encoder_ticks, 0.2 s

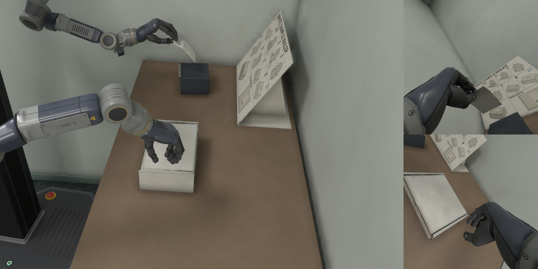R joints 55 62 -77 85 69 -63 -14, 559 -222 162, 0 0 -100, 80 60 0, 20, tips 15 29 125, 21 64 125, 4 64 126, -12 65 122, -27 67 109. L joints -50 -42 47 105 60 32 -29, 461 373 206, 89 20 -41, -40 -9 -91, 0, tips 15 -40 123, 22 -51 125, 4 -52 125, -12 -46 121, -28 -49 109. Torso joints 640. Base. Camera 766 -1025 895, -10 78 -62, 99 16 4
2678,2749,1174,3015,2829,1329,1886,20,15,29,125,21,64,125,4,64,126,-12,65,122,-27,67,109,1485,1572,2582,3241,2728,2407,1713,0,15,-40,123,22,-51,125,4,-52,125,-12,-46,121,-28,-49,109,640,0,0,2048

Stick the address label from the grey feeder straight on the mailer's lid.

2678,2749,1174,3015,2829,1329,1886,20,15,29,125,21,64,125,4,64,126,-12,65,122,-27,67,109,1484,1572,2581,3240,2728,2408,1714,0,16,-50,120,21,-43,122,4,-48,123,-13,-47,121,-28,-49,109,640,0,0,2048
